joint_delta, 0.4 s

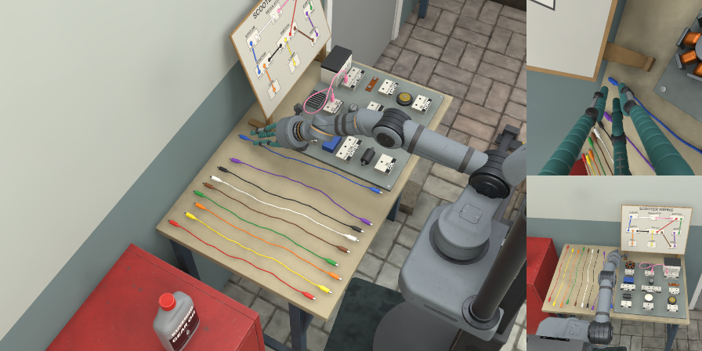R joints 95 -96 77 50 -38 -1 -112, 780 -135 31, 81 3 -59, -26 -88 -40, 24. Torso joints 772. Base. Camera 2 911 1653, 34 -46 -82, -85 -52 -6

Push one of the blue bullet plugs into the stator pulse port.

R456545508492499501502500 B500500500
